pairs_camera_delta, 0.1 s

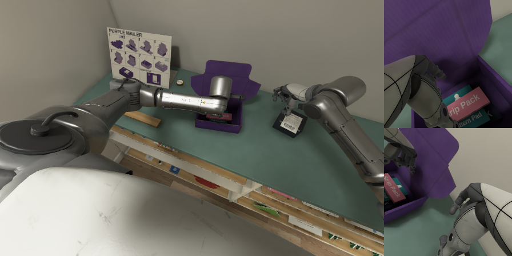R 377 -95 649, -2 46 89, -25 -86 44, 29, tips 15 19 123, 16 83 124, 7 47 80, -11 43 71. L 156 -113 767, 8 59 81, -18 80 -57, 72, tips 9 9 133, 16 -112 134, 7 -47 82, -11 -43 75. Base. Head 24 57. Camera 701, 0 -54 -84

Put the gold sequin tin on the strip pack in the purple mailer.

R: position x=+0 y=+0 z=+0 rotation rx=+0.0 ry=+0.1 rz=+0.0 grip=+1 thumb thumb_x=+0 thumb_y=+0 thumb_z=+0 index index_x=+0 index_y=+0 index_z=+0 middle middle_x=+0 middle_y=-1 middle_z=-1 ring ring_x=+0 ring_y=+0 ring_z=+0 | L: position x=+0 y=+0 z=+0 grip=+1 thumb thumb_x=+0 thumb_y=+0 thumb_z=+0 index index_x=+0 index_y=+0 index_z=+0 middle middle_x=+0 middle_y=+0 middle_z=-2 ring ring_x=+0 ring_y=+0 ring_z=-4 | base forward=+0 left=+0 turn_left=+0.0
